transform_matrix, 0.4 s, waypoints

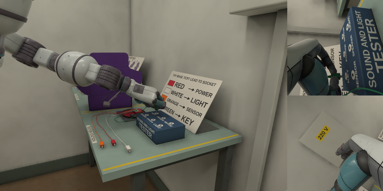R 691 -4 613, 68 72 -9, 73 -69 0, 119, tips 21 -13 152, 30 130 154, 6 130 155. L 852 193 85, 68 40 -61, -60 78 -15, 1, tips 23 -40 134, 27 -68 137, 9 -56 78. Camera 569 -519 335, 28 93 -25, 96 -29 1
right matrix: 0.060 0.727 0.684 0.691 0.063 -0.686 0.724 -0.004 0.996 -0.001 -0.087 0.613; gripper: 0.119; thumb: 0.021 -0.013 0.152; index: 0.030 0.130 0.154; middle: 0.006 0.130 0.155
left matrix: -0.421 -0.600 0.680 0.852 -0.474 0.785 0.400 0.193 -0.773 -0.154 -0.615 0.085; gripper: 0.001; thumb: 0.023 -0.040 0.134; index: 0.027 -0.068 0.137; middle: 0.009 -0.056 0.078

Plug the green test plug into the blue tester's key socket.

left matrix: -0.414 -0.599 0.685 0.851 -0.476 0.784 0.398 0.192 -0.776 -0.161 -0.610 0.081; gripper: 0.000; thumb: 0.025 -0.051 0.129; index: 0.029 -0.057 0.130
